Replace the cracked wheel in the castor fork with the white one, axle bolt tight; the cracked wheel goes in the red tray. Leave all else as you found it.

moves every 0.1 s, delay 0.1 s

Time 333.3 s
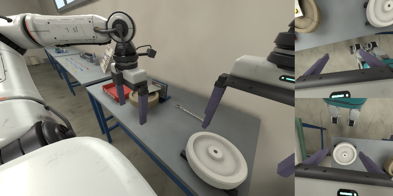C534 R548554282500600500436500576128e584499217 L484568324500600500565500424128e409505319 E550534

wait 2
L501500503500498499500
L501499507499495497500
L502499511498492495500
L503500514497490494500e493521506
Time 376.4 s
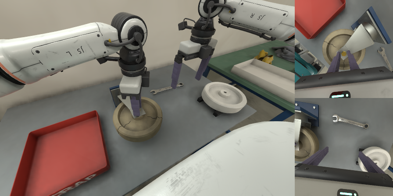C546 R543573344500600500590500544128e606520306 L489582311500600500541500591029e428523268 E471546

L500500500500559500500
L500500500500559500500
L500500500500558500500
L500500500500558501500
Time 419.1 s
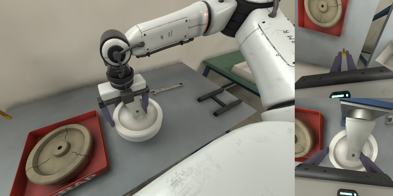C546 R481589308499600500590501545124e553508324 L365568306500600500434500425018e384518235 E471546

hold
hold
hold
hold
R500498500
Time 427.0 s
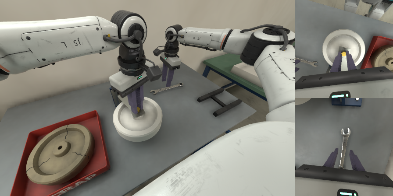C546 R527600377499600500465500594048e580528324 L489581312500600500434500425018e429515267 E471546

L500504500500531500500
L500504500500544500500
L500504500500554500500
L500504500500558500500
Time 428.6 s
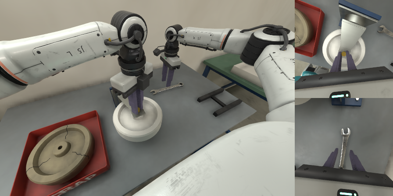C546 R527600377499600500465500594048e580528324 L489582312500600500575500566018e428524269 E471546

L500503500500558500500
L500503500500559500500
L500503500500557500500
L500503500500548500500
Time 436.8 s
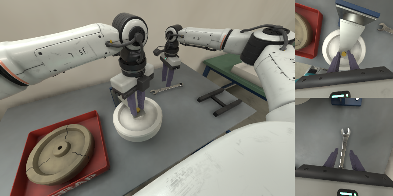C546 R527600377499600500465500594048e580528324 L489582311500600500544500590029e428523268 E471546

L500500500500442500500
L500500500500442500500
L500500500500441500500
L500500500500441500500
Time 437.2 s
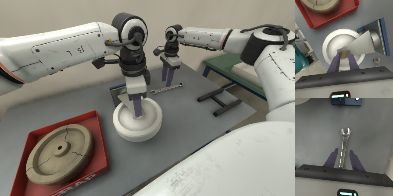C546 R527600377499600500465500594048e580528324 L489582311500600500458500591029e428521268 E471546

L500500500500442500500
L500500500500442500500
L500500500500441500500
L500500500501441500500
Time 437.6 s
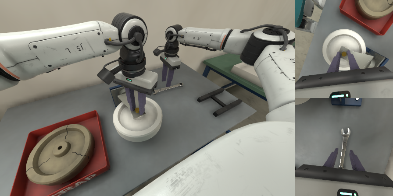C546 R527600377499600500465500594048e580528324 L489582311500600500403500524029e428519268 E471546

L500500500500442500500
L500499500500442500500e500497499
L500500500500442500500
L500500500500442500500
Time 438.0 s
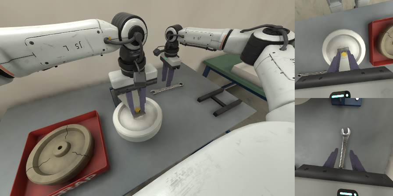C546 R527600377499600500465500594048e580528324 L489582311500600500420500440029e428517267 E471546

L500500500500442500500
L500500500500445500500
L500500500500451500471
L500500500500471500500
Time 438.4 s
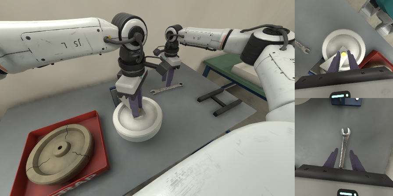C546 R527600377499600500465500594048e580528324 L489582311500600500495500400029e429513266 E471546

L500500500500490500500
hold
hold
hold
L500500500500504500500
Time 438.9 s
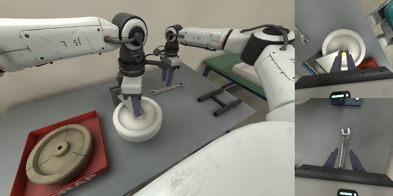C546 R527600377499600500465500594048e580528324 L489582312500600500499500400018e429513266 E471546

L500500500500522500500
L500500500500541500500
L500500500500552500500
L500500500500556500500
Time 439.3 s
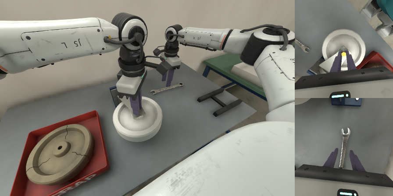C546 R527600377499600500465500594048e580528324 L489582312500600500457500410018e429515267 E471546

L500500500500558500500
L500500500500559500500
L500500500500559500500
L500500500500558500500
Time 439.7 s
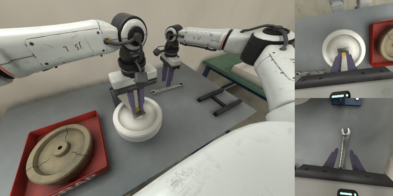C546 R527600377499600500465500594048e580528324 L489582311500600500403500476018e428519267 E471546

L500500500500558500500
L500500500500559500500
L500500500500559500500
L500500500500558500500
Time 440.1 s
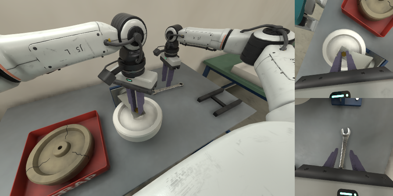C546 R527600377499600500465500594048e580528324 L489583311500600500421500561018e428521268 E471546

L500500500500558500500
L500500500500559500500
L500500500500559500500
L500500500500558500500
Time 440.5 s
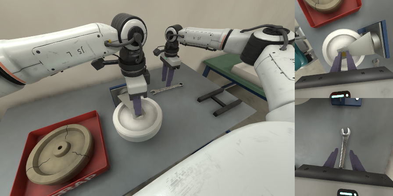C546 R527600377499600500465500594048e580528324 L489583312500600500498500600018e428523268 E471546

L500500500500558500500
L500500500500559500500
L500500500500559500500
L500500500500558500500
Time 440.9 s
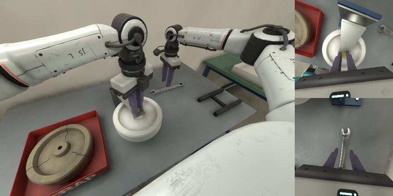C546 R527600377499600500465500594048e580528324 L489583312500600500576500565018e428525269 E471546

L500500500500558500500
L500500500500558500500
L500500500500555500500
L500500500500549500515
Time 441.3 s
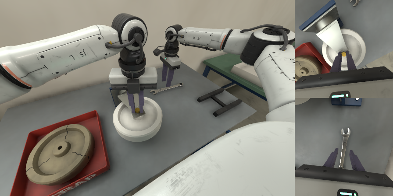C546 R527600377499600500465500594048e580528324 L489583312500600500596500473018e428526269 E471546

L500500500500529500511
L500500500500510500500
hold
hold
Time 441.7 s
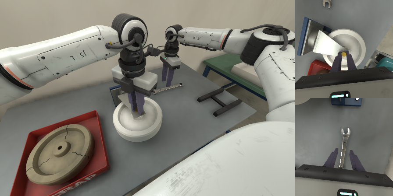C546 R527600377499600500465500594048e580528324 L489583312500600500586500448029e428527269 E471546

hold
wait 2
L500500500500479500500
L500499500500457500500
L500499500500446500500
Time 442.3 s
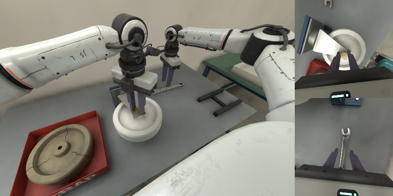C546 R527600377499600500465500594048e580528324 L489583312500600500598500478029e428526269 E471546

L500500500500443500500
L500501500500442500500
L500500500500442500500
L500500500500441500500
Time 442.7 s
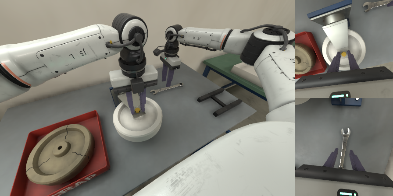C546 R527600377499600500465500594048e580528324 L489583312499600500586500552029e429525269 E471546

L500500500500441500500
L500500499501442499500
L500500500501442500500
L500500500500441500500
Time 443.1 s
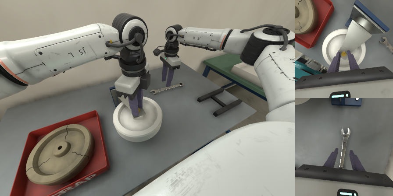C546 R527600377499600500465500594048e580528324 L489583311500600501513499599029e428523268 E471546

L500500500500441499500
L500500500500442499500
L500500500500442500500
L500500500500442500500
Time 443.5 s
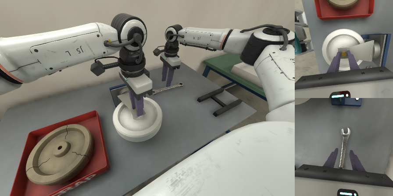C546 R527600377499600500465500594048e580528324 L489583312500600500431500572029e428521268 E471546

L500500500500441500500
L500500500500441500500
L500500500500442500500
L500500500500442500500
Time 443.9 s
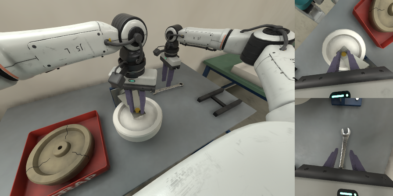C546 R527600377499600500465500594048e580528324 L489583312500600500400500491029e428518267 E472546

L500499500500441500500
L500500500500441500500
L500500500500442500500
L500500500500445500500e501496499
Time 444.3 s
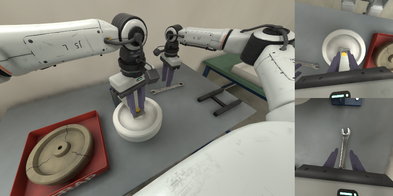C546 R527600377499600500465500594048e580528324 L489583312500600500445500417029e429515267 E471546

L500500500500452500471
L500500500500471500500
hold
hold
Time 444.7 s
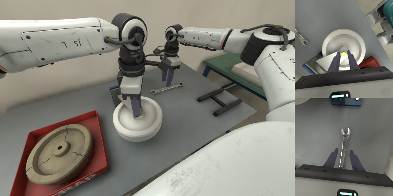C546 R527600377499600500465500594048e580528324 L489582312500600500498500400020e429514266 E471546

hold
hold
L500500500500503500500
L500500500500521500500
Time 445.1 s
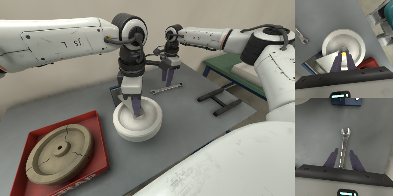C546 R527600377499600500465500594048e580528324 L489583312500600500496500400018e429514266 E471546

L500500500500541500500
L500500500500552500500
L500500500500556500500
L500500500500558500500
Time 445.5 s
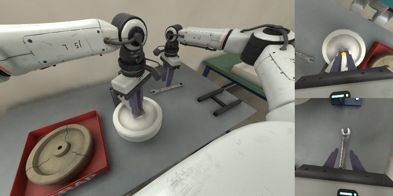C546 R527600377499600500465500594048e580528324 L489583312500600500431500428018e428517267 E471546

L500500500500559500500
L500500500500558500500
L500500500500558500500
L500500500500559500500
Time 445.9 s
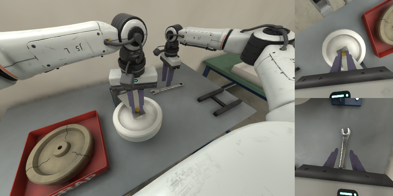C546 R527600377499600500465500594048e580528324 L489583311500600500402500520018e428520268 E471546

L500500500500559500500
L500500500500558500500
L500500500500558500500
L500500500500559500500
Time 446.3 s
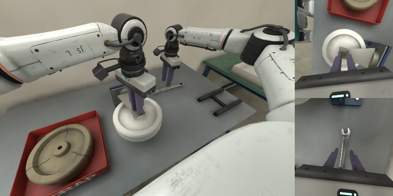C546 R527600377499600500465500594048e580528324 L489583312500600500444500583018e428522268 E471546

L500500500500559500500
L500500500500558500500
L500500500500558500500
L500500500500559500500
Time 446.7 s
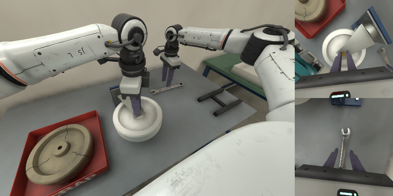C546 R527600377499600500465500594048e580528324 L489583312500600500530500595018e428524269 E471546

L500500500500559500500
L500500500500558500500
L500500500500558500500
L500500500500559500500
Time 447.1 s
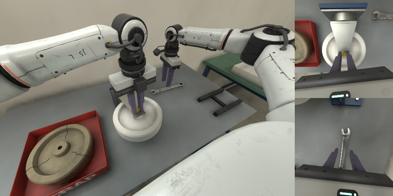C546 R527600377499600500465500594048e580528324 L489583312500600500597500526018e428526269 E471546

L500500500500558500500
L500500500500555500500
L500500500500548500515
L500500500500529500511
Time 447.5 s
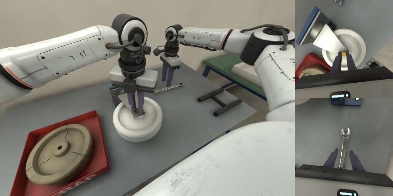C546 R527600377499600500465500594048e580528324 L489583312500600500590500457018e428527269 E471546

hold
hold
L500500500500500500500
hold
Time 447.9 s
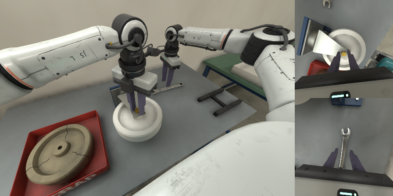C546 R527600377499600500465500594048e580528324 L489583312500600500586500449029e428527269 E471546

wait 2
R500503500 L500500500500479500500
R500508500500499500500 L500500500500457500500
R500515500e497502502 L500500500500447500500
R500520501 L500500500500443500500
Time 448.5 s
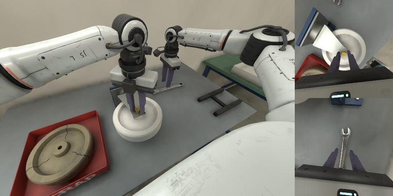C546 R527603377500600499465500594048e580528324 L489583312500600500600500499029e428526269 E471546

R500519500 L500500500500441500500
R500517500 L500500500500441500500
R500513500 L500500500500442500500
R500507500 L500500500500442499500
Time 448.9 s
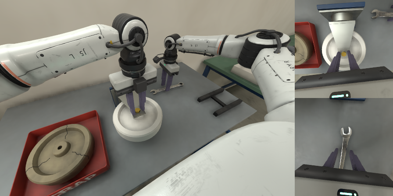C546 R527610378499600500465500594048e580531325 L489583312499600500571500570029e428524269 E471546

R500503500 L500500500501441499500
L500500500500441500500
L500500500500442500500
L500500500500442500500
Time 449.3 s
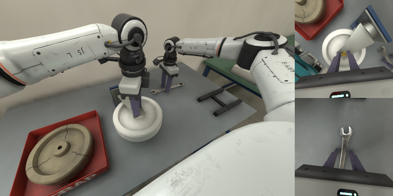C546 R527611378499600500465500594048e580531325 L489583312500600500490500599029e428523268 E472546

L500499499500442500500
L500499500500441500500
L500500500500441500500
L500501500500442500500
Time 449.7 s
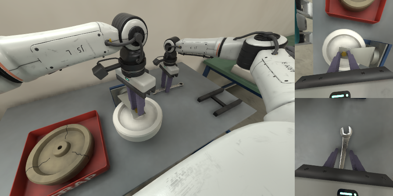C546 R527611378499600500465500594048e580531325 L489583312500600500416500554029e428520268 E471546

L500500500500442500500
L500500500500441500500
L500500500500441500500
L500500500500442500500
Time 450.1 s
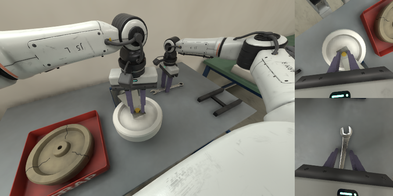C546 R527611378499600500465500594048e580531325 L489583311500600500409500458029e429517267 E471546

L500500500500442500500e500496499
L500500500500442500500
L500500500500445500500
R500500500500499499460 L500500500500452500471
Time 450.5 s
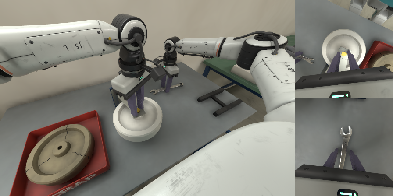C546 R527611378499600500465500594048e580531325 L489583312500600500464500407029e429515267 E471546

R500500500500499499460 L500500500500471500500
R500500500500500500460 L500500500500490500500
R500500500500500500460
R500500500500500500477
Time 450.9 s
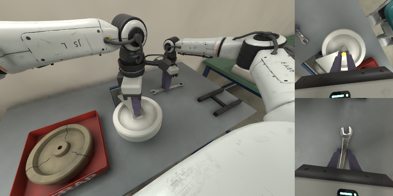C546 R528611377500600500464500593020e579531325 L489583312500600500499500400018e429514266 E472546

hold
L500500500500503500500
R500497499 L500500500500519500500
R501493498 L500500500500537500500
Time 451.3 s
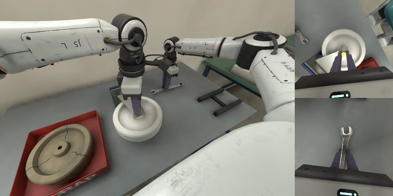C546 R528611377500600500464500593020e579531325 L489583312500600500493500400018e429514266 E471546

R504486495 L500500500500549500500
R508479490 L500500500500555500500
R513471482 L500500500500558500500
R517467476 L500500500500558500500
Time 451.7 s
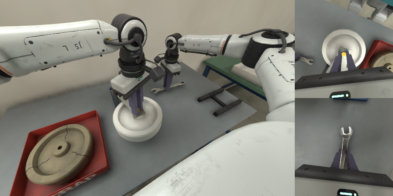C546 R530604374500600500464500593020e586528322 L489583311500600500426500433018e428518267 E471546

R522466470499501500500 L500500500500558500500
R526465465499501500500 L500500500500559500500
R526466464 L500500500501559500500
R524469466 L500500500501558500500
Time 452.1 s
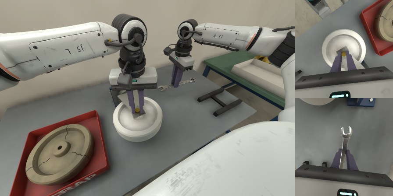C546 R540589361499600501465499594020e601526312 L489583311500600500401500515018e428520268 E472546

R521475472 L500500500500558500500
R517480478 L500500500500559500500
R511486485 L500500500500559500500
R506492490 L500500500500558500500
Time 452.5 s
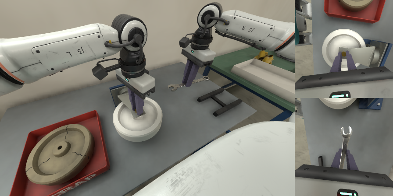C546 R548579349499600500465499594020e609527306 L489583312500600500450500587018e428523268 E471546

R502496496 L500500500500558500500
R501498499 L500500500500559500500
L500500500500559500500
L500500500500558500500
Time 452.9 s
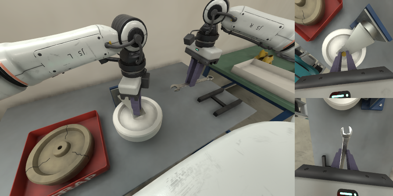C546 R549578347500600500465500594020e609527305 L489583311500600500536500593018e428525269 E471546

L500500500500558500500
L500500500500558500500
L500500500500553500500
L500500500500544500500
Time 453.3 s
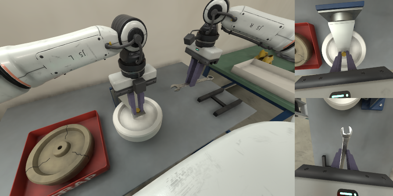C546 R549578348500600500465500594020e609527305 L489583312500600500595500532018e428526269 E471546

L500500500500526500500
hold
hold
hold
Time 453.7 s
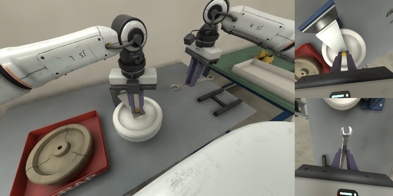C546 R549578347500600500465500594020e609527305 L489583312500600500600500501018e428526269 E471546

L500499499500502500526
hold
L500499499500501500500
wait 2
L500500500
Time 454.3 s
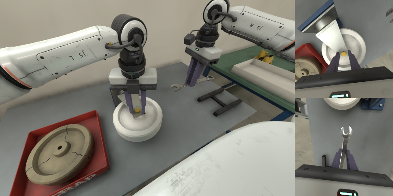C546 R549578348500600500465500594020e609527305 L489583311500600500600500501044e428526269 E471546

hold
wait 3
L500498500
R499499499 L500495500
R495499497500501500500 L499491500
